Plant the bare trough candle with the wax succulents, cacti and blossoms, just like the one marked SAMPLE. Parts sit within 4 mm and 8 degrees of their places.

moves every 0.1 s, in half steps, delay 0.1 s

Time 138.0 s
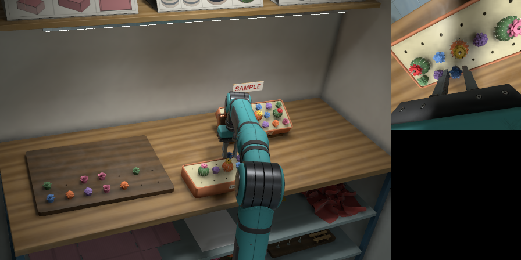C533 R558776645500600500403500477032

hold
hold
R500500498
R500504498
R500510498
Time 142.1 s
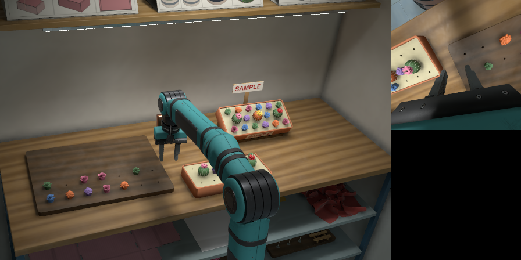C533 R497767620501600500403501477043

R372518441
R370516442
R370516442
R370516442
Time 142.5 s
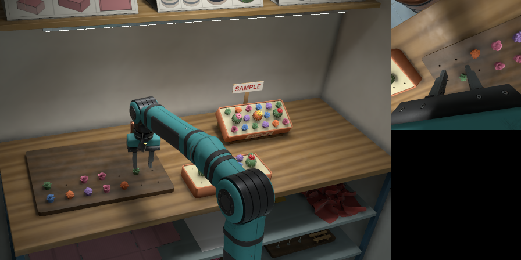C533 R475771610501600500403501477043

R374518443
R386524450
R405532457
R441538474
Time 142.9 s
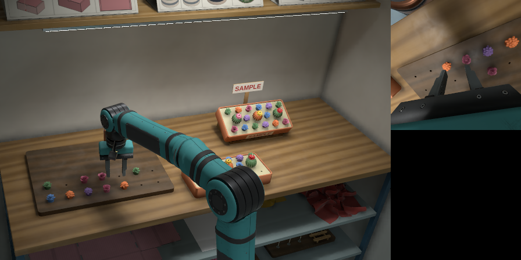C533 R453775600501600500403501477043

R472538487
R495526497
hold
hold
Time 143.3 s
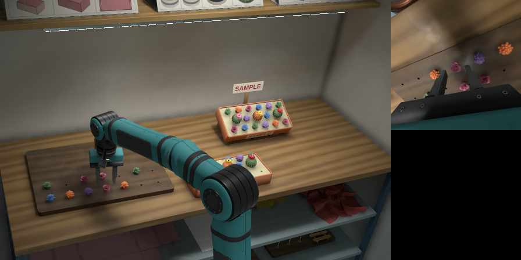C533 R448781598500600500403500477043

R502498499
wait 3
R504496499
R506496499
hold
hold
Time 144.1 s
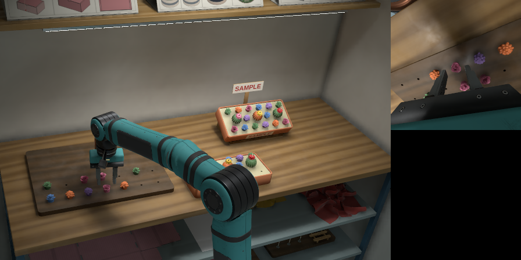C533 R448781598500600500403500477043

hold
R502508499
R502520499
R502530499
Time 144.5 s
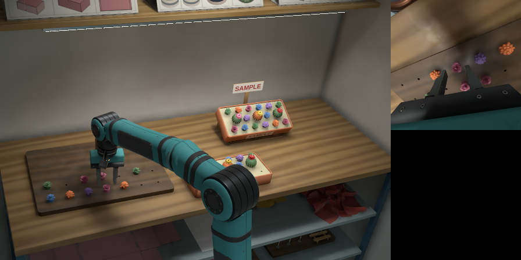C533 R448782598500600500403500477043

R502532499500500500497
R500528500
R500520500500500500497
R502512499
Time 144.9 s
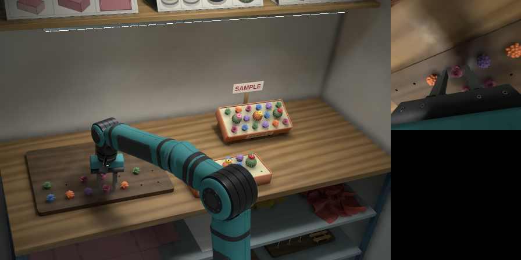C533 R448788598500600500403500477037

R502504499500500500497
hold
R502496499501500502497
hold
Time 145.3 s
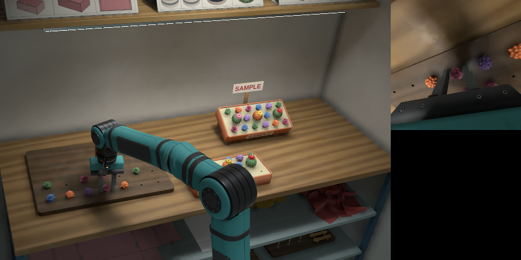C533 R448789598500600500403500477031

R502496499500500500497
R502498499500500500500
R502498500500500500497
hold
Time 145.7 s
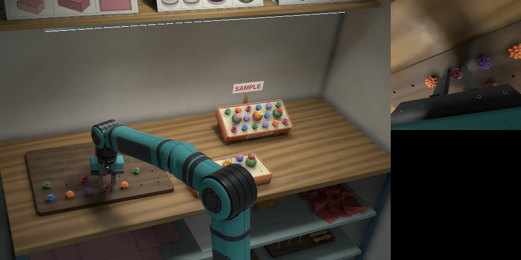C533 R448789598500600500403500477030

hold
R502476499
R504452499500500500497
R512416503
R527398508
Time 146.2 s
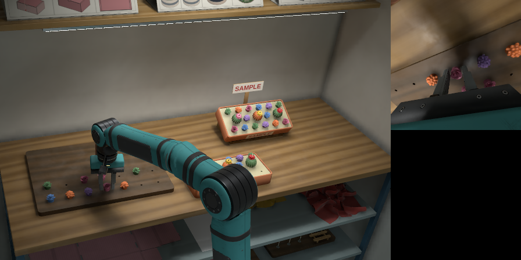C533 R448786598500600500403500477030

R558406524
R592432536
R618460549
R627476553
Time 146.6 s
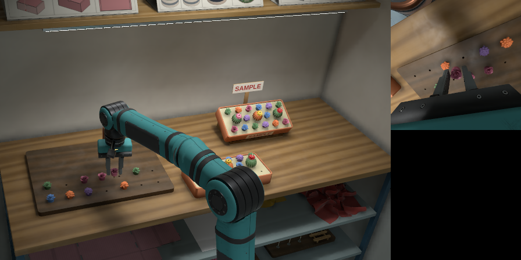C533 R456771602500600500403500477029

R631484554
R631490554
R631490554
R631490554
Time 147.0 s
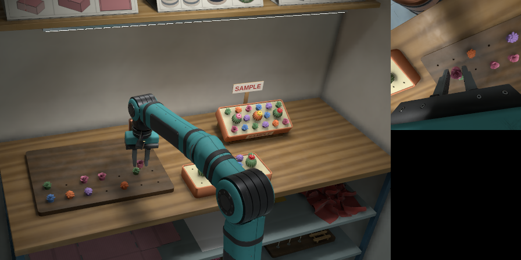C533 R478768611499600500403499477029

R631490554
R631492554
R631492554
R631492556
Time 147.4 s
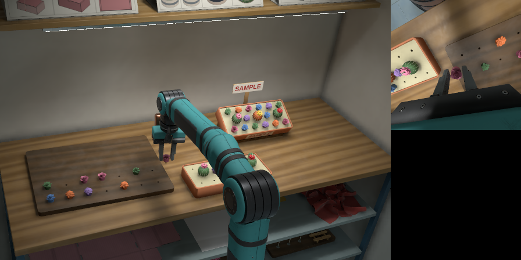C533 R501766621499600500403499477029

R631496556
R631500556
R629508553
R627516553
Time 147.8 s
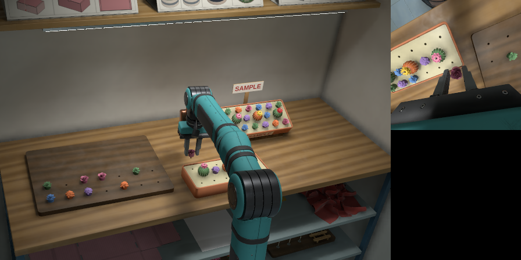C533 R523766631499600499403499477029

R612532547
R590542538
R555546521
R527542508
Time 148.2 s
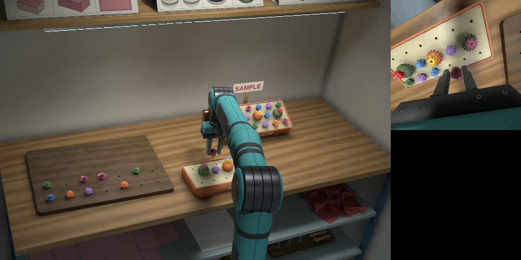C533 R543770639499600499403499477029

R508528502
hold
hold
hold
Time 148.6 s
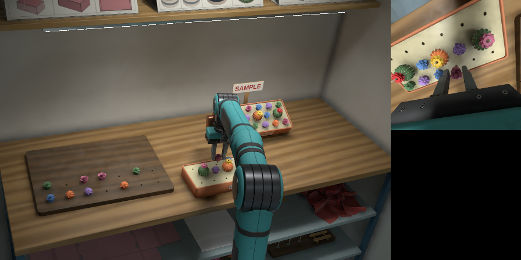C533 R547776641500600500403500477029

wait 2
R497498497
hold
R497498497
hold
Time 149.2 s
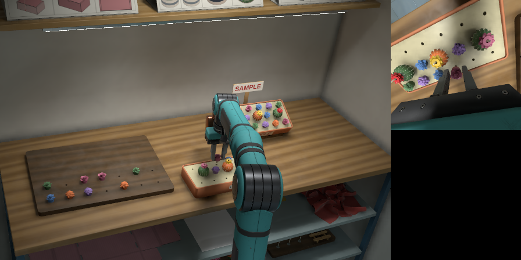C533 R546776640500600500403500477029

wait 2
R500504498
R500508498
R500512498
R500512498
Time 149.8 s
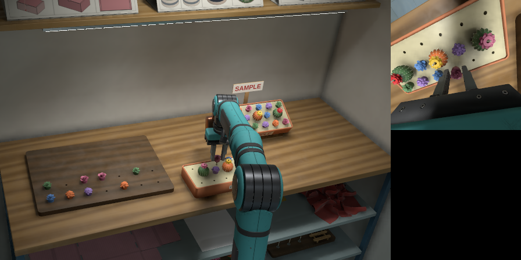C533 R546777640500600500403500477029

R499512498
R499510498
R499510498
R500512498
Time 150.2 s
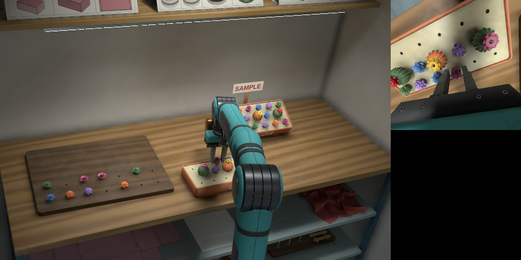C533 R546780640500600500403500477029

R500512498
R500508498
hold
R499500498
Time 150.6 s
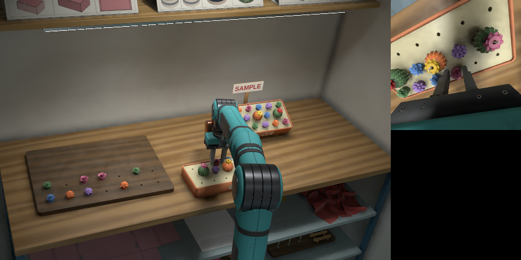C533 R546782640500600500403500477029

hold
hold
R499500498500500500508
hold
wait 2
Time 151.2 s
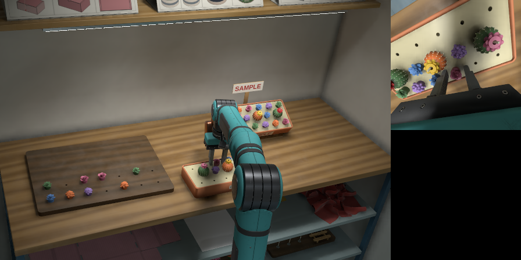C533 R546782640500600500403500477037

R500496498
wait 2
R500478498
R499454498
R495418497
R481398491500500500506
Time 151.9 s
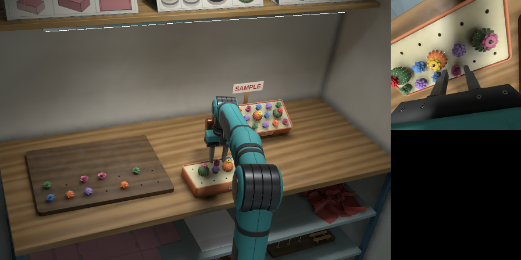C533 R546778640500600500403500477037

R450408478
R415436461
R389472449
R378496444
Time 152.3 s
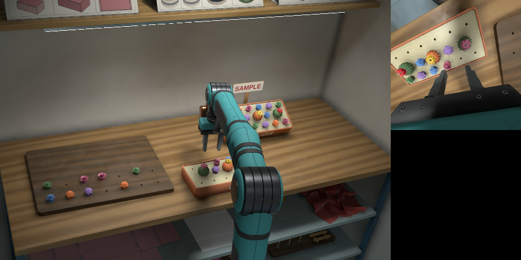C533 R536764636500600500403500477043

R376512444
R374518443
R376520444
R376520444
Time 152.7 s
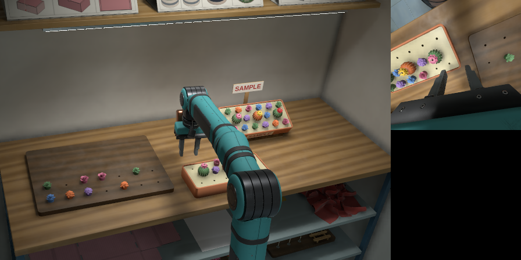C533 R515766627501600500403500477043

R376520444
R376520444
R376520444
R376520444
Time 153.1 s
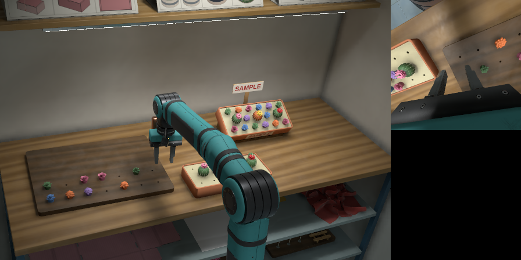C533 R493769618501600500403501477043

R376522444
R380522445
R395528450
R415534459
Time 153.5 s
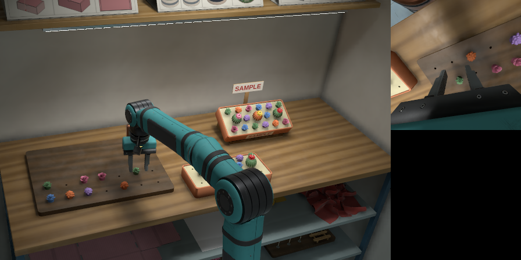C533 R472773608501600500403501477043

R446538475
R476538488
R495524497
hold
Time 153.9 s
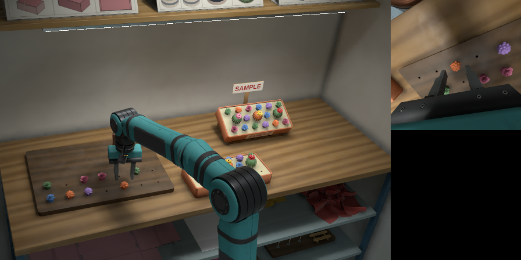C533 R462780604500600500403500477043

hold
R502498499
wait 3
R504498499
hold
R504496499
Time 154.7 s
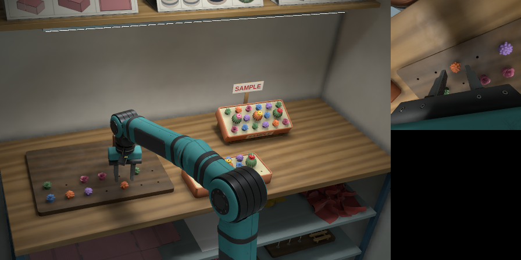C533 R462781604500600500403500477043

R504496499
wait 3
R502508500
R502520500
R502530500
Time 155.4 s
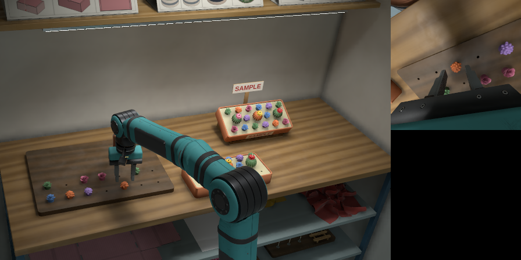C533 R463781604500600500403500477043

R502532500500500500497
R502528500
R502522499500500500497
hold
